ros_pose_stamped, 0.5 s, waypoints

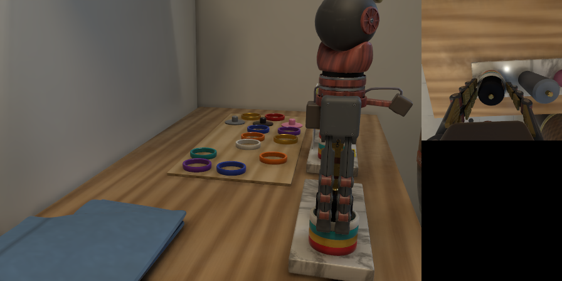R 433 394 87, 0 0 -100, -10 -100 0, 71. Base. Camera 505 1030 372, 17 -95 -27, -98 -18 -1
pose: {position: {x: 0.4328, y: 0.3939, z: 0.0874}, orientation: {x: -0.999, y: 0.049, z: 0.002, w: 0.002}}
gripper: {position: 0.0711}
base: {forward: 0.0000, left: 0.0000, turn_left: 0.000}

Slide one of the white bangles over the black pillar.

pose: {position: {x: 0.4330, y: 0.3945, z: 0.0864}, orientation: {x: -0.999, y: 0.049, z: 0.003, w: 0.002}}
gripper: {position: 0.0843}
base: {forward: 0.0001, left: -0.0001, turn_left: 0.000}
